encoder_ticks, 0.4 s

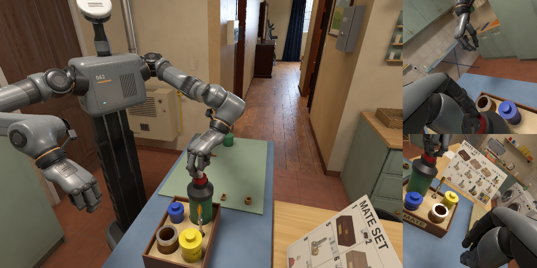R joints 25 83 -28 117 71 -53 21, 578 -318 244, 1 0 -100, 94 34 1, 5, tips 16 36 124, 24 58 125, 6 58 125, -13 40 66. L joints 70 19 -36 52 90 -78 -56, 681 -22 249, 0 -14 -99, 0 99 -14, 7, tips 18 -35 122, 24 -52 123, 6 -66 125, -13 -40 63. Torso joints 800. Base. Camera 1105 -381 663, -66 59 -46, 68 73 -4
2328,2994,1730,3375,2855,1448,2288,5,16,36,124,24,58,125,6,58,125,-13,40,66,2842,2268,1643,2640,3072,1159,1407,7,18,-35,122,24,-52,123,6,-66,125,-13,-40,63,800,0,0,2048

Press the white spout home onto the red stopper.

2327,2995,1730,3373,2857,1450,2286,5,17,36,124,25,58,125,6,57,125,-13,41,67,2839,2274,1646,2656,3072,1155,1417,33,17,-19,123,26,-70,124,6,-77,125,-13,-40,65,800,0,0,2048
